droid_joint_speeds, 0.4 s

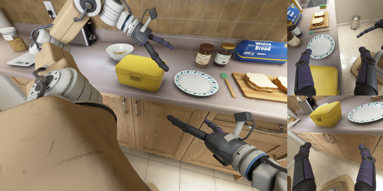R joints 96 6 -102 114 -14 -26 -145, 308 185 80, 16 90 -41, 87 -32 -38, 126, tips 0 -74 146, 0 74 146. L joints 113 99 -69 120 -69 32 173, 362 387 197, 60 -57 -56, -72 -69 -8, 126, tips 0 74 146, 0 -74 147. Torso joints 436. Camera 69 74 396, 37 62 -69, 86 -52 0

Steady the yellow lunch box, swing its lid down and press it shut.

done
